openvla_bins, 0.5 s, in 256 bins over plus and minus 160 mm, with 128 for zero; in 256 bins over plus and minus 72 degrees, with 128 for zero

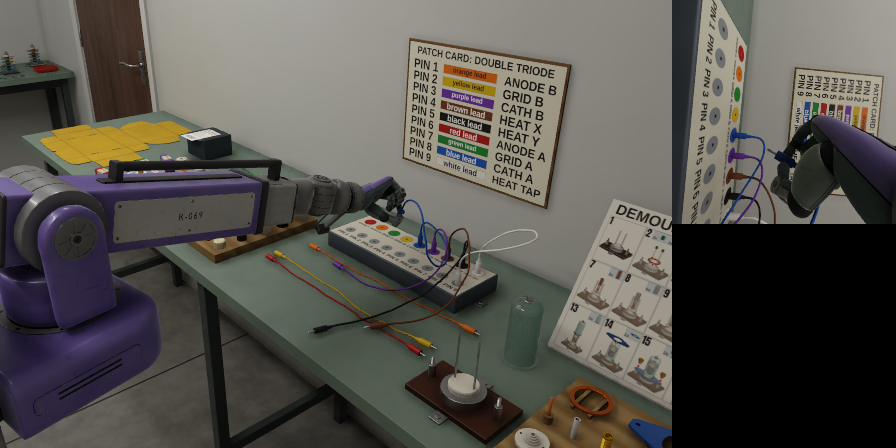R 154 -16 1339, 85 51 15, 25 -63 73, 0, tips 18 37 103, 19 59 104, 7 32 71, -7 29 64, -17 31 57. Base. Camera 708, 1 -90 -43

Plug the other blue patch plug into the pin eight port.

187 174 88 103 143 104 0 128 128 128 128 128 128 128 128 128 128 128 128 128 128 128 128 128 128
